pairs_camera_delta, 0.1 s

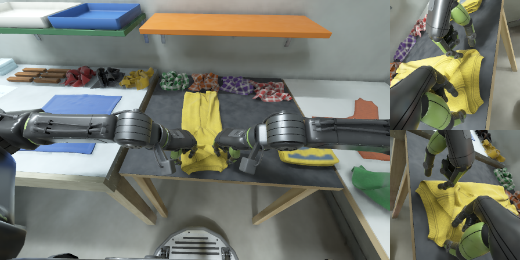R 93 88 489, -1 66 75, -74 -51 44, 14, tips 15 26 124, 15 66 125, 7 44 74, -10 40 66, -22 39 60. L -32 93 488, -1 66 75, -81 44 -39, 14, tips 15 -26 124, 15 -68 125, 6 -43 74, -10 -41 65, -21 -40 59. Base. Camera 469, 0 -66 -75

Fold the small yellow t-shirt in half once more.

R: position x=+2 y=+1 z=+2 rotation rx=+1.4 ry=-2.4 rz=-1.2 grip=-9 thumb thumb_x=+1 thumb_y=+8 thumb_z=-2 index index_x=+1 index_y=-6 index_z=-1 middle middle_x=+0 middle_y=+0 middle_z=-2 ring ring_x=+0 ring_y=+0 ring_z=-2 little little_x=+1 little_y=+0 little_z=-2 | L: position x=-2 y=+2 z=+1 rotation rx=+0.9 ry=+3.1 rz=+1.3 grip=-12 thumb thumb_x=+1 thumb_y=-11 thumb_z=-3 index index_x=+1 index_y=+11 index_z=-3 middle middle_x=+0 middle_y=+0 middle_z=-2 ring ring_x=+0 ring_y=+0 ring_z=-1 little little_x=+0 little_y=+0 little_z=-1 | base forward=+0 left=+0 turn_left=+0.0
